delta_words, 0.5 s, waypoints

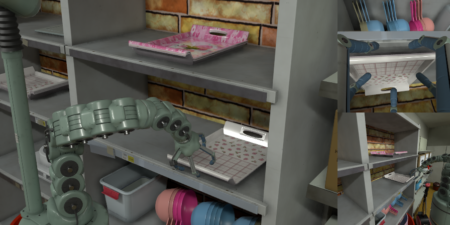R 94 765 1429, 26 78 57, -8 -57 82, 99, tips 0 -56 191, 54 -18 192, 33 45 192, -33 45 192, -53 -17 192. Camera 2009, 0 37 93, 100 1 0

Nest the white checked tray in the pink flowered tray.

R right 18 down 34 away 33 tipaway 0 close 18t500510500i491503500m494492500r506492500l510503500
